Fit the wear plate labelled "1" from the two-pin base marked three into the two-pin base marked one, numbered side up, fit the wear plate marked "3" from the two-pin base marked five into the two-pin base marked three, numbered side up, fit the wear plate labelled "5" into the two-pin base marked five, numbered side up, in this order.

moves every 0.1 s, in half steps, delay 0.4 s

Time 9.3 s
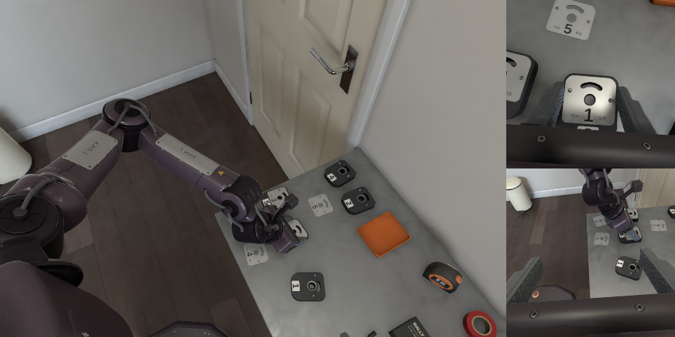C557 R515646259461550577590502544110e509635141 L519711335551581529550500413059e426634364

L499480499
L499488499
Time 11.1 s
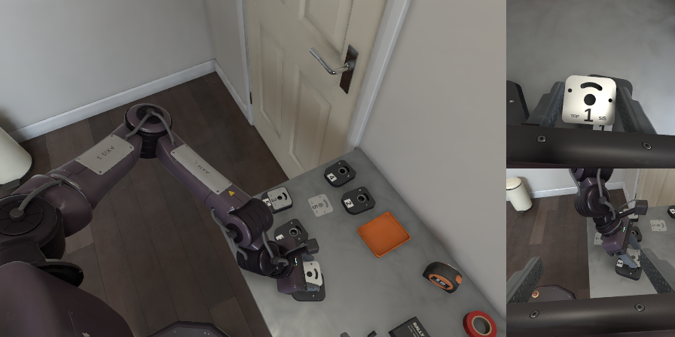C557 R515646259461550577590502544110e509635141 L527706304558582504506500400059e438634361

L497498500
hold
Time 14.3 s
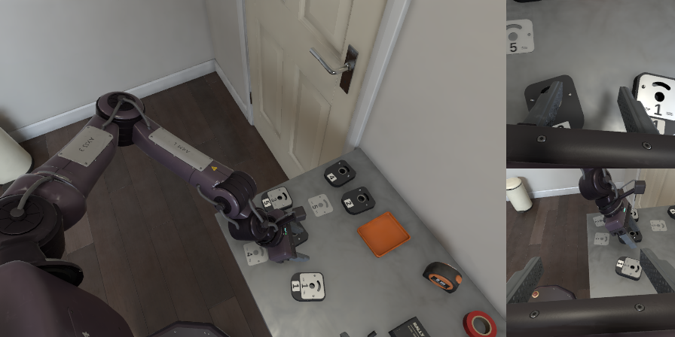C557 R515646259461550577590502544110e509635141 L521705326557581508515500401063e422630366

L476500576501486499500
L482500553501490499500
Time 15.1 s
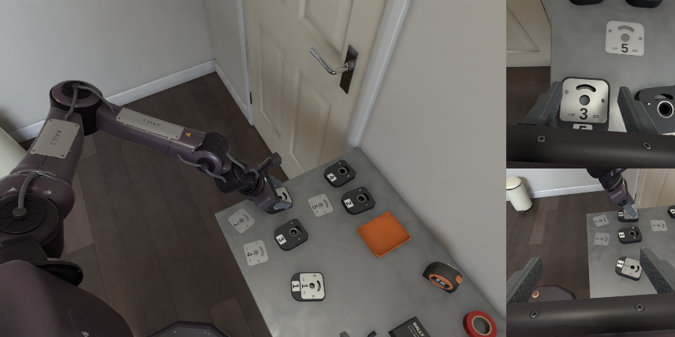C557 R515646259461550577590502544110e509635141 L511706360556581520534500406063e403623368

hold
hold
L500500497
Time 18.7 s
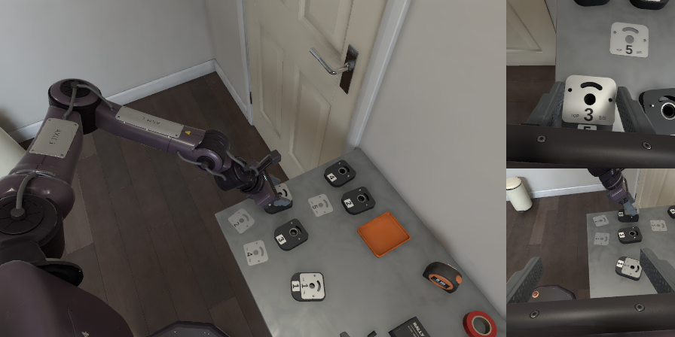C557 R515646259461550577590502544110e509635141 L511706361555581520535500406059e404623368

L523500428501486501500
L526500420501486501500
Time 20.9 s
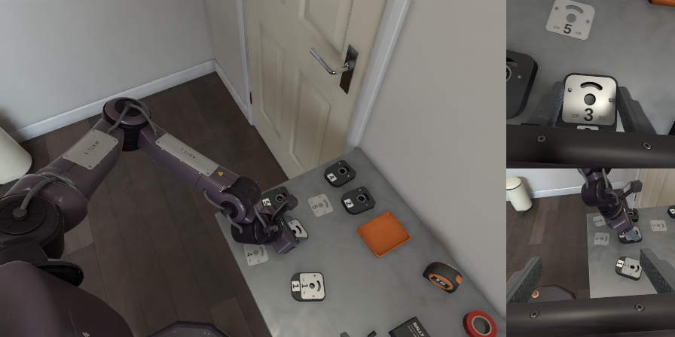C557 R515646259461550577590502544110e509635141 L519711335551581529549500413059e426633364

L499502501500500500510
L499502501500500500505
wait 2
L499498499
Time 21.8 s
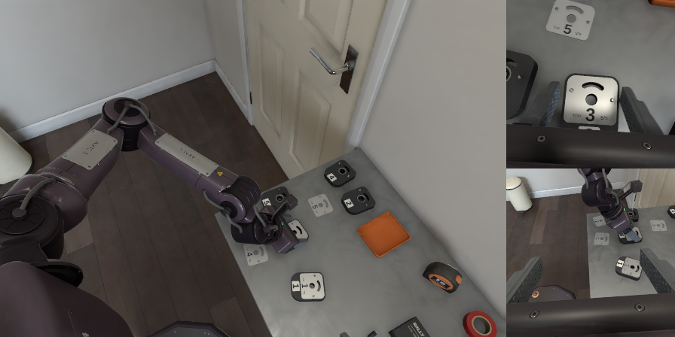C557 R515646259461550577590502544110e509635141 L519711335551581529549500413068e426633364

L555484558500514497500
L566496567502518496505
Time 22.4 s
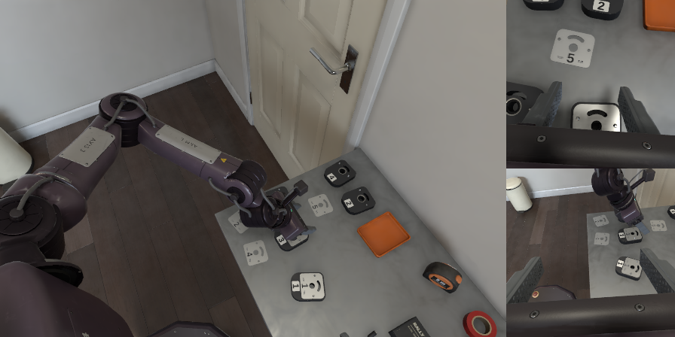C557 R515646259461550578590501544110e509635141 L527706343554580526544500410066e426630365

L506510506
hold
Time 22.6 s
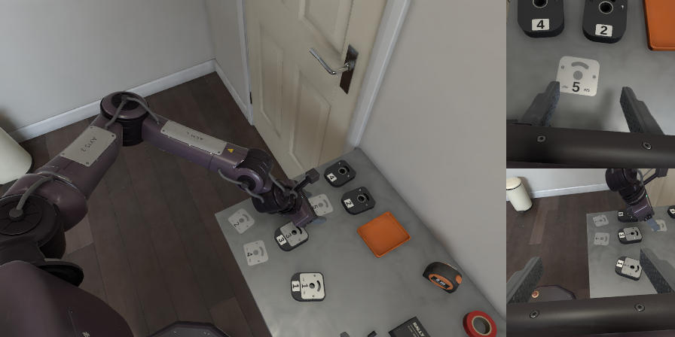C557 R515646259461550577590502544110e509635141 L534706350557579523537500407069e427630365

hold
hold
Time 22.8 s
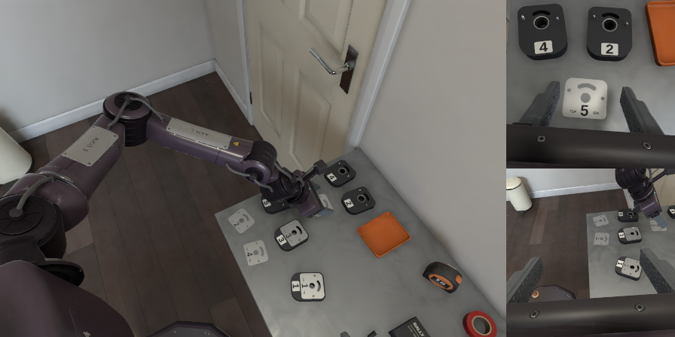C557 R515646259461550577590502544110e509635141 L539707355559578521532500405069e428630365

hold
hold
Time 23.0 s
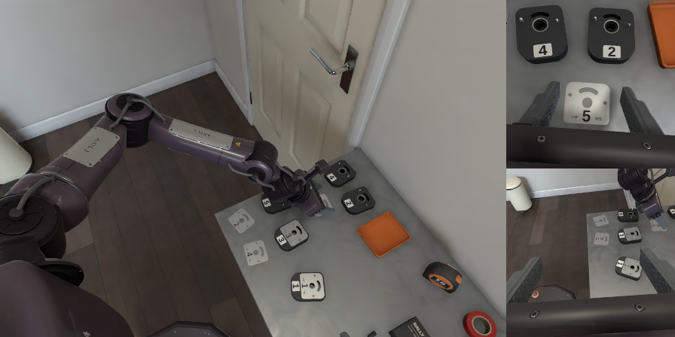C557 R515646259461550577590502544110e509635140 L540708356559578520532500405069e429630365

L497498500
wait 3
L497510500
L496522501500498500500
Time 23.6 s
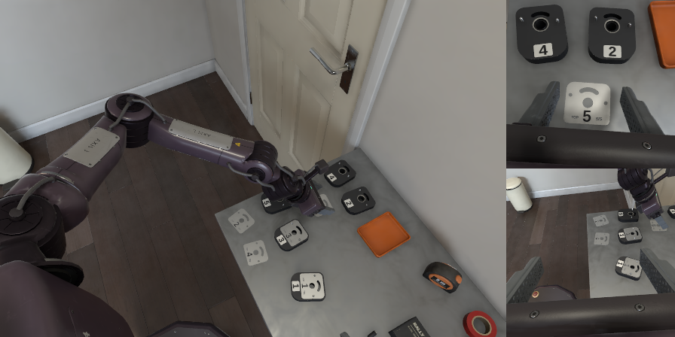C557 R515646259461550577590502544110e509635140 L540709356559578520532500405069e429630365

L496524501
L497518500
L499514499
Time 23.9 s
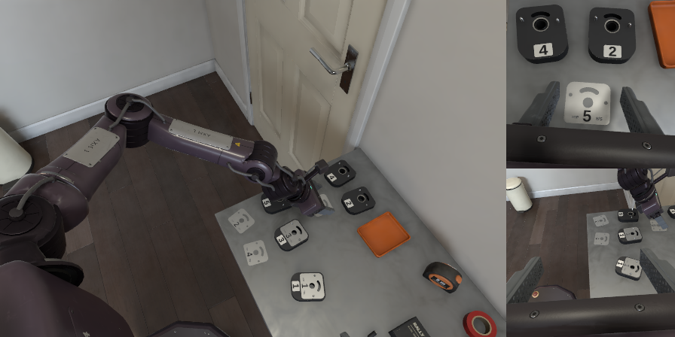C557 R515646259461550577590502544110e509635141 L540709356559578520532500405069e429630365

L499510499
L499506499
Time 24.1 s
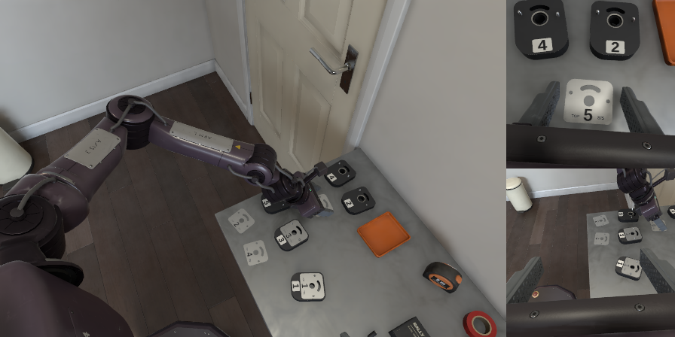C557 R515646259461550577590502544110e509635141 L540712356559578521533500406069e429631364

hold
L497502500
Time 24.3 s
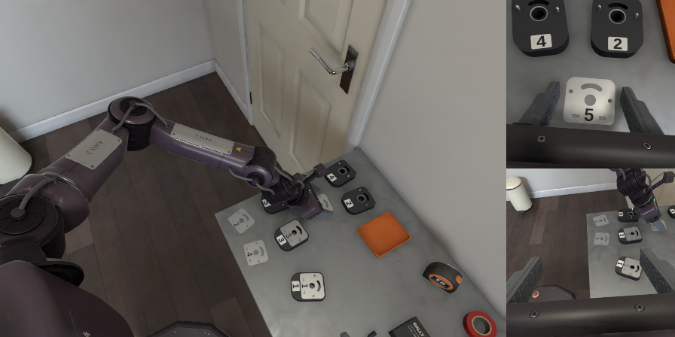C557 R515646259461550577590502544110e509635141 L540714357559578521533500406069e429632364

L497502500500500500476
hold
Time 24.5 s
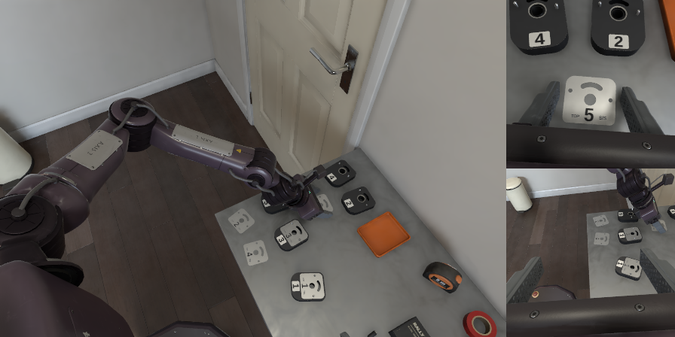C557 R515646259461550577590502544110e509635141 L540715357559578521533500406069e429633364

hold
hold
hold
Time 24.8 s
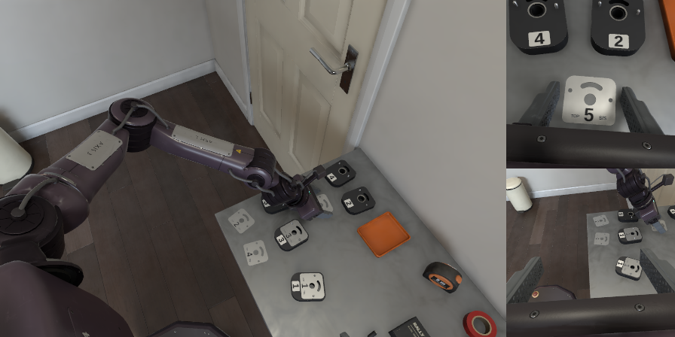C557 R515646259461550577590502544110e509635141 L540715356559578521533500406069e429633364

L497502500499500501500
L497500500
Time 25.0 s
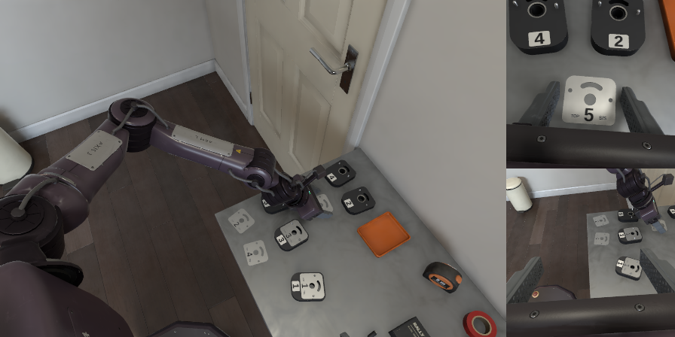C557 R515646259461550577590502544110e509635141 L540715356559578521533500406066e429633364

L497492500
L497482500
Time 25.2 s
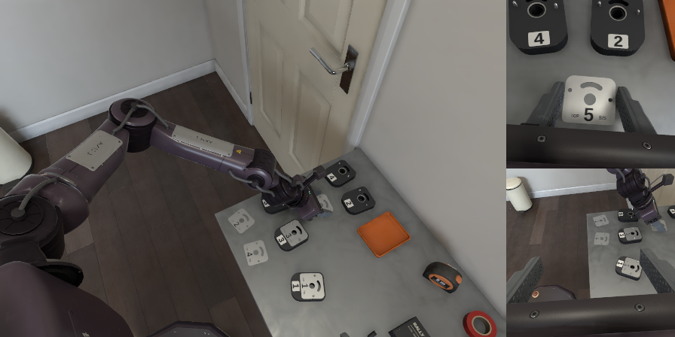C557 R515646259461550577590502544110e509635141 L540715356559578521533500406059e429633364

L500466500e501484504
L500456500e504480504
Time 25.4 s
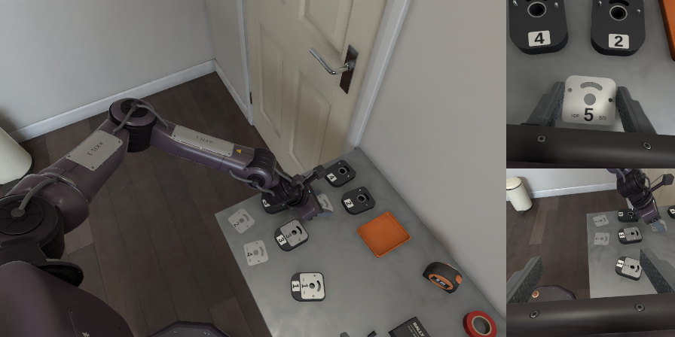C557 R515646259461550577590502544110e509635141 L540715356559578521533500406059e429633364

L499460499
L497474500
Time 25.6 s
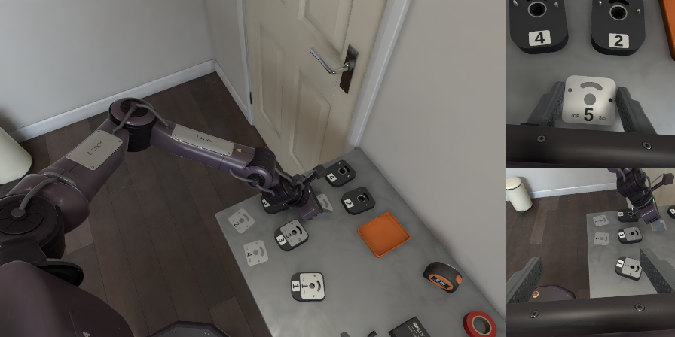C557 R515646259461550577590502544110e509635141 L539715356559578520533500406059e429633364

hold
hold
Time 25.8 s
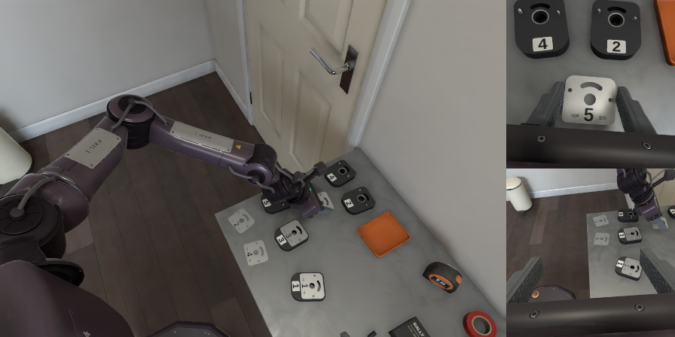C557 R515646259461550577590502544110e509635141 L540712357559578520533500406059e429631364

L499498499
hold
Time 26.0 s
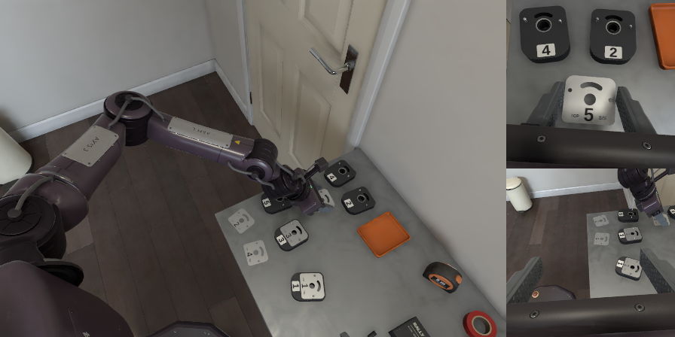C557 R515646259461550577590502544110e509635140 L539707356559578520533500406059e429629365

L496498498
L487498501
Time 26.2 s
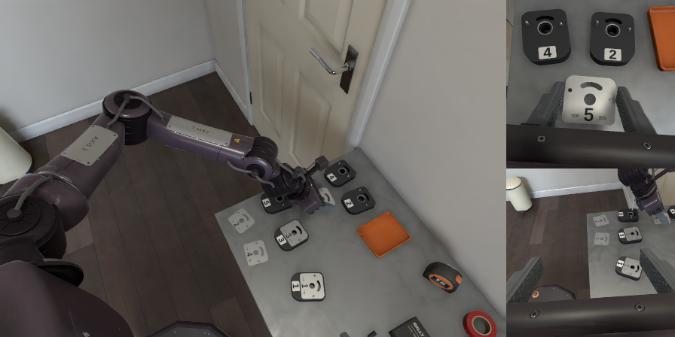C557 R515646259461550577590502544110e509635140 L540706357559578520533500406059e428629365

L476498504
L456500506
L435500507
L419498511500498500500
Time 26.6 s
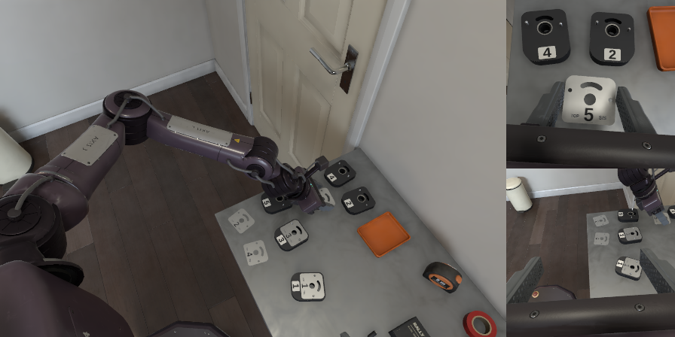C557 R515646259461550577590502544110e509635140 L539706356559578520533500406059e428629365

L413498511
L418502509
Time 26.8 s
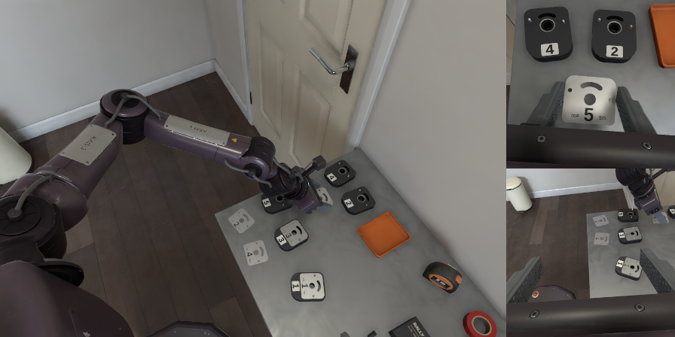C557 R515646259461550577590502544110e509635140 L537706357559578521533500406059e426628366

L430506508
L457514505500498500500
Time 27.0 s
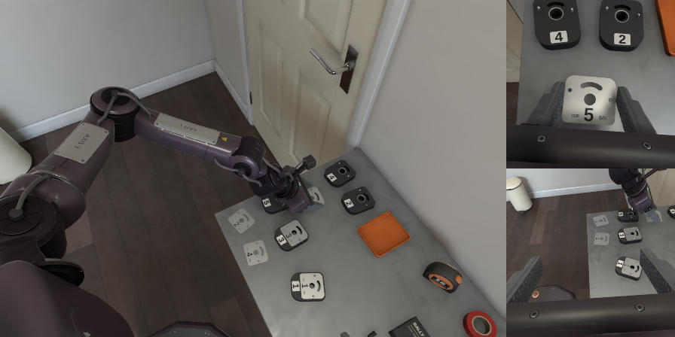C557 R515646259461550577590502544110e509635140 L530706358559578521533500406059e420627367

L479516501
hold
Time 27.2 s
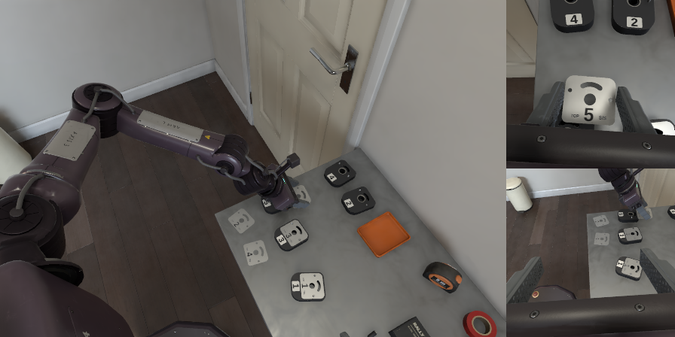C557 R514646259461550577590502544110e509635140 L521706359558578521534500406059e411625368

L497502500
hold
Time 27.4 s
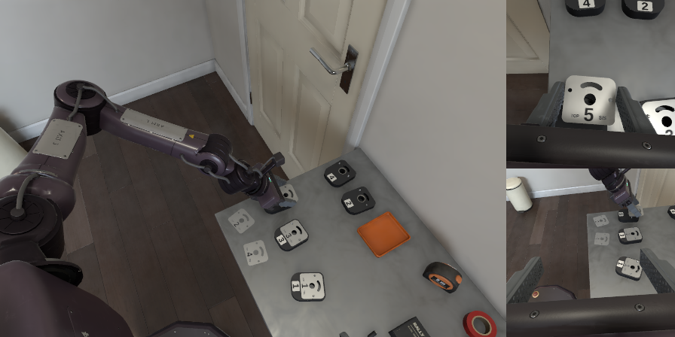C557 R514646259461550577590502544110e509635141 L513706360559578521534500406059e404623368

hold
hold
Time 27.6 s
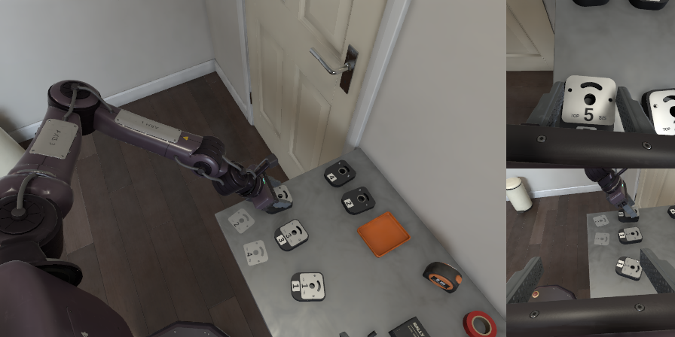C557 R514646259461550577590502544110e509635141 L511708361558578522535500406059e403623368

hold
L499500499
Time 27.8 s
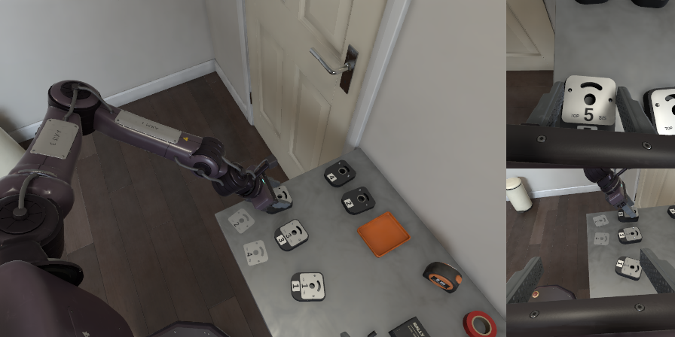C557 R515646259461550577590502544110e509635141 L511709361558578522535500406059e402623368

L499504499
L499508499
L499508499
L499506499
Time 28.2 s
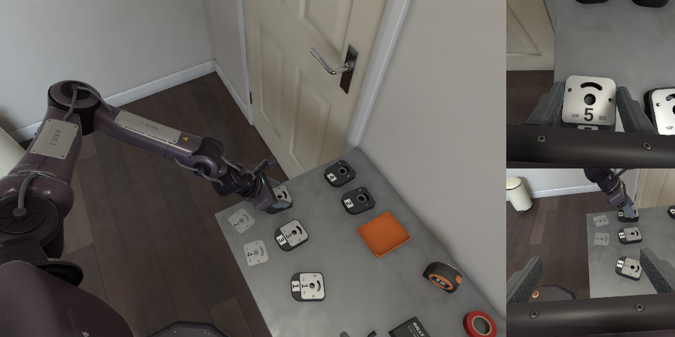C557 R515646259461550577590502544110e509635141 L511709361558578522535500406059e402623368

hold
L499502499
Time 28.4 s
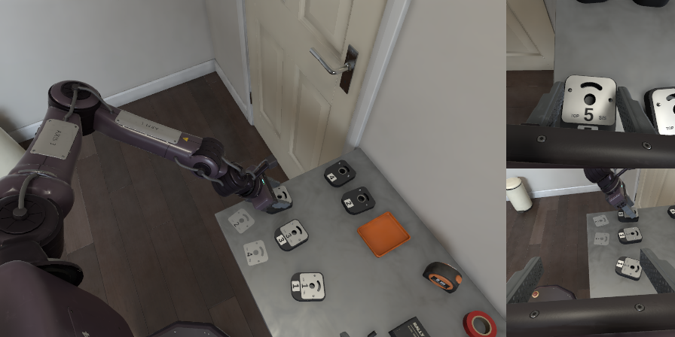C557 R515646259461550577590502544110e509635141 L511709361558578522535500406059e402624368

hold
hold
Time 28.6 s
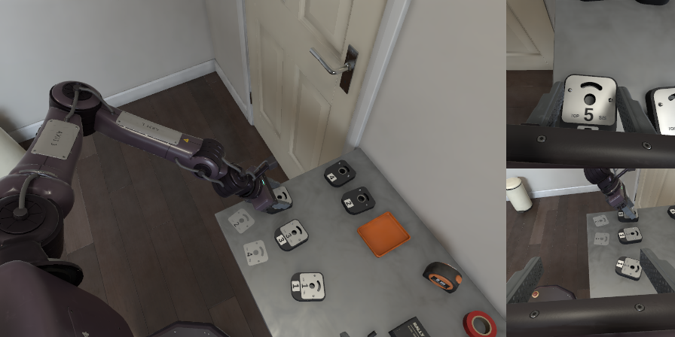C557 R515646259461550577590502544110e509635141 L511710361558578522535500406059e403624368

L499500499500500500510
L499500499500500500505
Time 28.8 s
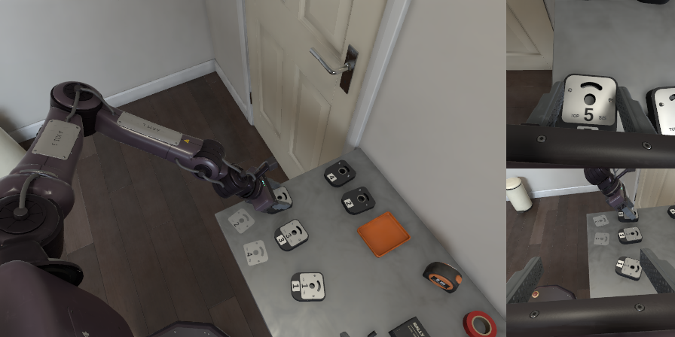C557 R515646259461550577590502544110e509635141 L511711361558578522535500406059e403624368

hold
hold
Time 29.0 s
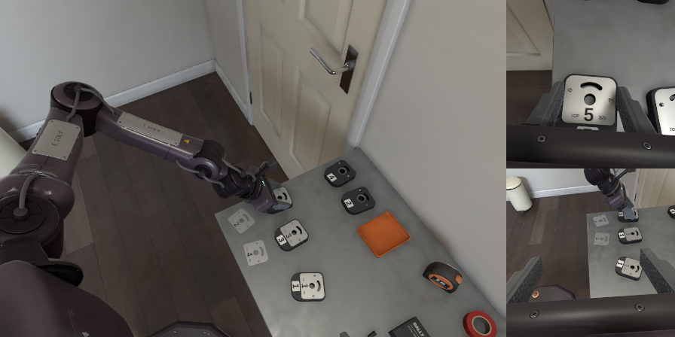C557 R515646259461550577590502544110e509635141 L511711361558578522535500406059e403624368

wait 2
L497498500
L497486500
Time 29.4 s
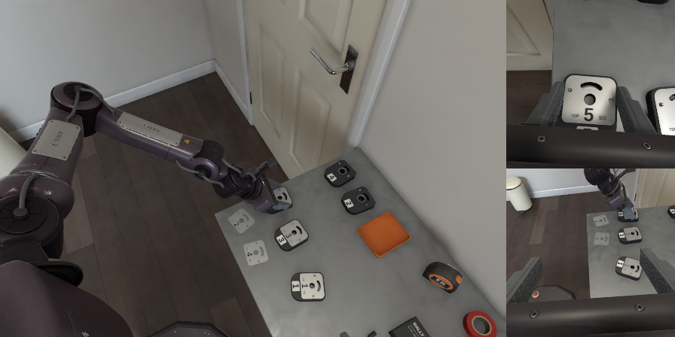C557 R515646259461550577590502544110e509635141 L511711361558578522535500406059e403624368

L496470498500500500507
L486446494
L473426489500500500518
